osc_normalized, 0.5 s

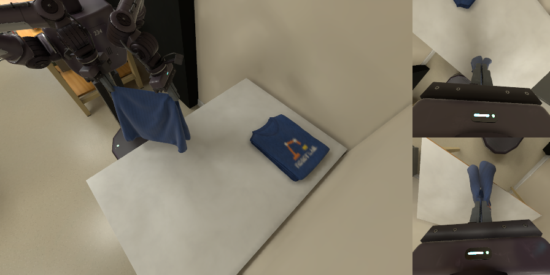R 393 -63 397, 15 12 -98, -60 80 0, 3. L 602 99 398, 28 21 -94, 61 -80 0, 3. Base. Camera 1080 -161 942, -41 35 -84, 66 76 0

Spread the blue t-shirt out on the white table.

[-0.061, -0.145, -0.033, 0.002, -0.005, 0.338, 0.99, -0.302, 0.098, -0.033, 0.001, -0.010, 0.336, 1.00, 0.000, 0.000, 0.000]
